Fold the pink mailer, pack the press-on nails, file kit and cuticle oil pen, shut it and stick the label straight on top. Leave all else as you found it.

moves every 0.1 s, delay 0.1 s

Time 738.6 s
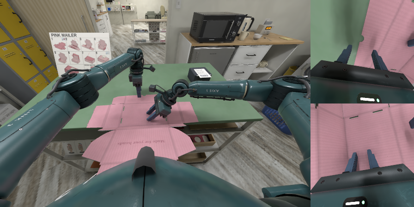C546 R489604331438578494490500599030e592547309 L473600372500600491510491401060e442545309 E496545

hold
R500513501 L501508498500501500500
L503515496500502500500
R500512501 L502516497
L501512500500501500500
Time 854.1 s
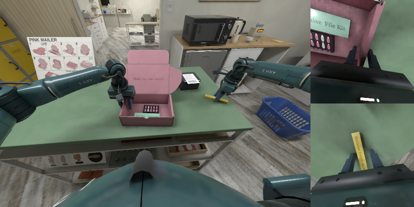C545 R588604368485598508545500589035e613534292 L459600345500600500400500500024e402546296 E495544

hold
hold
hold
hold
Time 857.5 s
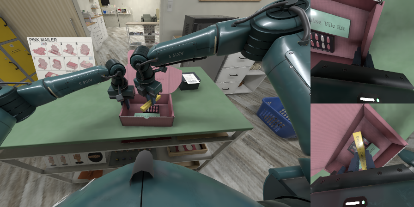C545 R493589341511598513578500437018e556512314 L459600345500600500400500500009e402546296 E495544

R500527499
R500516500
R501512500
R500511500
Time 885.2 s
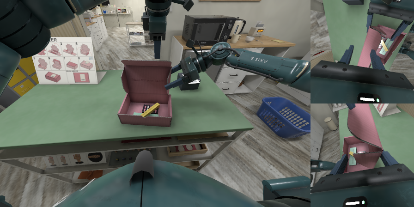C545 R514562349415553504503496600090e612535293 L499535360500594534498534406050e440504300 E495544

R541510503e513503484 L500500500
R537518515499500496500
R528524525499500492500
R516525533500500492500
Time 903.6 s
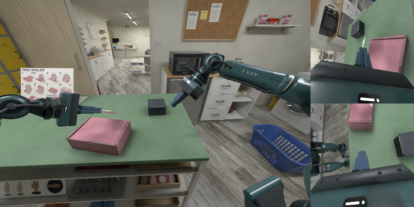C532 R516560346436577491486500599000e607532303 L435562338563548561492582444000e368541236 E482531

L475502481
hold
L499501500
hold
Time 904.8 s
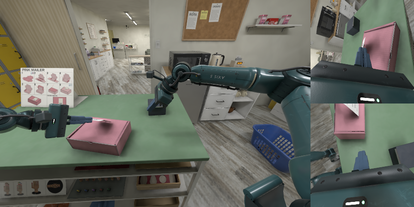C532 R482570349448583518501480598000e585523318 L429573336564548560491582444000e367546233 E482531

R447513505510508494500 L499512496
R448513505510508495500 L499512493
R448514505510508495500e436487508 L499512493
R448514505510508494500 L499511494
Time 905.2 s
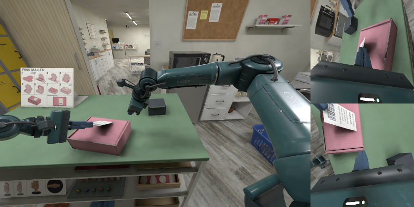C532 R459576351458584535510466593000e559517324 L428578333564548560491582444000e366548231 E482531

R448513505510508494500 L499511495
R454514504507505497500 L499511496
R461515502 L499511496
R465515501501501500500 L500512497
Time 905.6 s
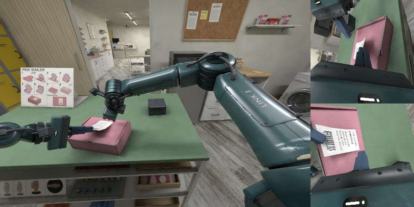C532 R442581352464582544514458590000e534519323 L428583332564548560491582444000e366550229 E482531

R466515500 L500513498e500501499
R477517500 L500510498
R492518500
R500514501 L500500500
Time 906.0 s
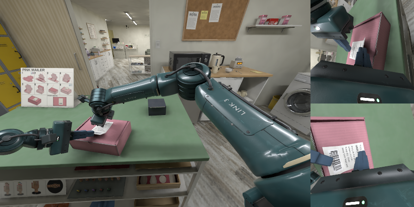C532 R432589352465582544514458590000e524525321 L428587331564548560491582444000e366551229 E482531

R501509500
R500505500
hold
hold
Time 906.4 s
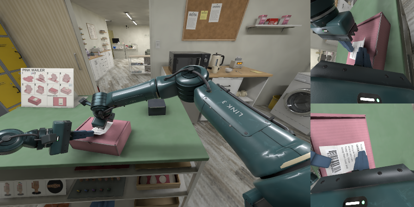C532 R432590352464582545514457589000e523526321 L428587331564548560491582444000e366551229 E482531

R500505500 L500501500500500500512
hold
hold
hold
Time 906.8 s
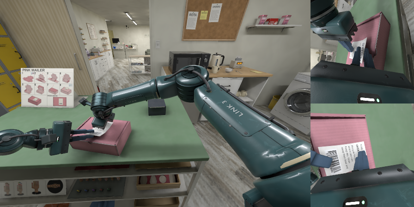C532 R432590352464582545514457589000e523526321 L428587331564548560491582444012e366551229 E482531

hold
hold
L499499499
L498498493
L497497488
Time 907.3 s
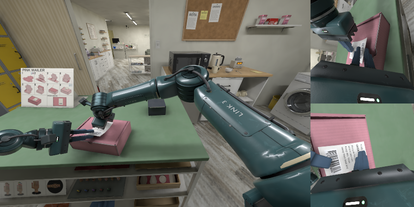C532 R432590352464582545514457589000e523526321 L428586329564548560491582444012e366551227 E482531

L497496486
L497491484
L496480478
R500504500 L491473476
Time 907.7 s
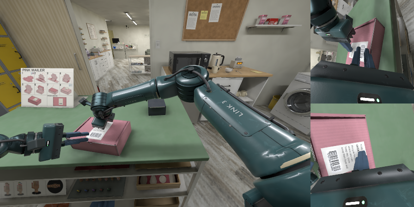C532 R432590352464582545514457589000e523526321 L426581322564548560491582444012e365548219 E482531

R500499500 L480475483
R500495497 L470479493
R498493489 L463481500
R497495482 L460482502
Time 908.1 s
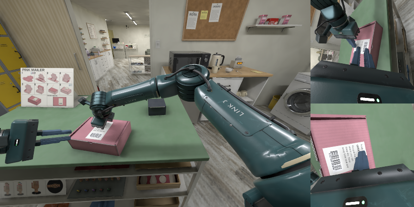C532 R432588350464582544514458590000e523524321 L414571317564548560491582444012e365545210 E482531

R497502479 L459484503
R497507483 L465487503
R498509491 L482493502
R500508498
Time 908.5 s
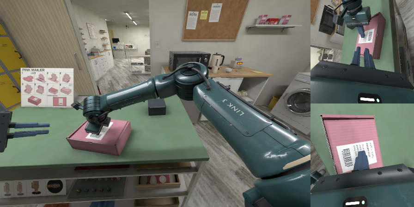C532 R430590343464582545514457589000e522524320 L401566318565548559491582444012e365545210 E482531

L500500501
R501503500
R501498500
R500494497
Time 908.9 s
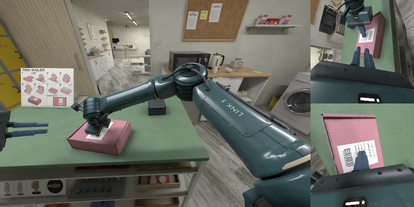C532 R431590342464582545514458589000e522524320 L400566318564548560491582444012e365545210 E482531

R498492489e498491496
R497495481e495491495
R497502478e494495496
R497507482
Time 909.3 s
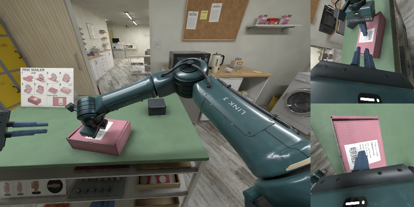C532 R430589336464582545514458589000e520521318 L400565318564548560491582444012e365545210 E482531

R498510491
R499509498
hold
hold
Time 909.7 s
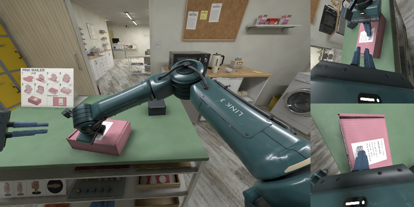C532 R429591333464582545514457589000e519522318 L400566318564548560491582444012e365545210 E482531

R500504500
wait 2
R500503500500500500540 L497499501500500500540
R500496500499500500540 L485493503500500500540
R502489498499499500540 L473486505500500500540
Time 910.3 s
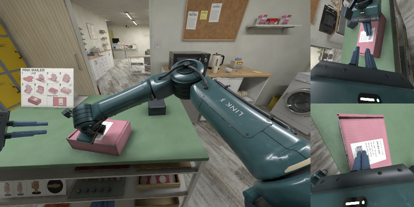C532 R429590333464582545515458589012e519521318 L398564318564548560491582444027e365545211 E482531

R513479495500500500540 L467483506500500500534
R526472490500500500539 L470484505
R532470488 L482490503
R533470488
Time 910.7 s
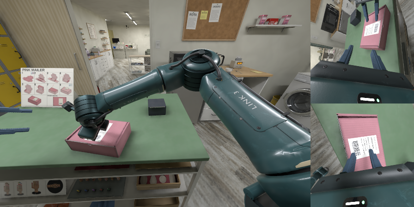C532 R439579330464582545514457589048e529513319 L386558320565548560491582444061e365544214 E482531

R533470488
R533470488
R532470487e532479493
R530473488 Le500496501
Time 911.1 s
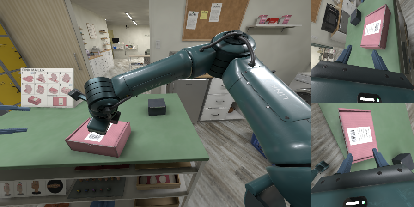C532 R454564323463582545514457589060e544504318 L386558320564548560491582444061e365544214 E482531

R519483493 L499500500
hold
hold
R499500500
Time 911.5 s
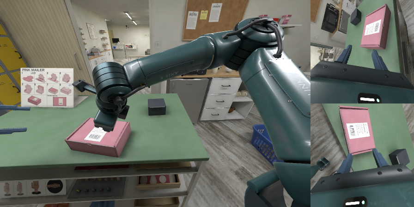C532 R458561322464582545514457589060e549502317 L386558320564548560491582444061e365544214 E482531

hold
hold
L501500500
hold
hold
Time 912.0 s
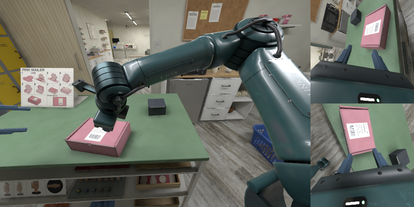C532 R458561322464582545514458589060e548502317 L386558320564548560491582444061e365544214 E482531

hold
hold
hold
hold
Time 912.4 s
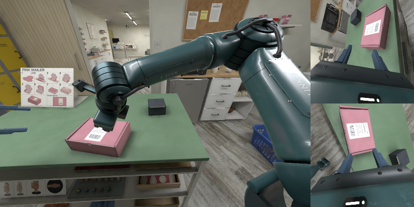C532 R458561322464582545514458589060e548502317 L386558320564548560491582444061e365544214 E482531

hold
hold
hold
hold
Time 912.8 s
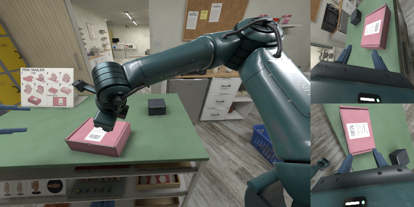C532 R458561322464582545514458589060e548502317 L386558320564548560491582444061e365544214 E482531

done
